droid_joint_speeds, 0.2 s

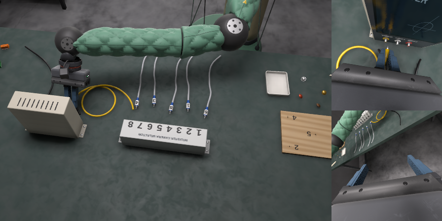R joints 34 31 -25 139 -117 87 28, 595 -56 212, 38 69 -61, 71 -64 -29, 110. L joints 65 36 -60 71 -148 87 74, 1037 424 37, 40 43 -81, 73 -68 0, 11. Torso joints 617. Camera 1038 1067 901, -25 -45 -86, -85 52 -3

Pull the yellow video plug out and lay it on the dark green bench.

[0.00, 0.00, 0.00, 0.00, 0.00, 0.00, 0.00, 0.00, -0.01, -0.02, -0.04, -0.05, 0.11, -0.35, -0.45, 1.00, 0.000]
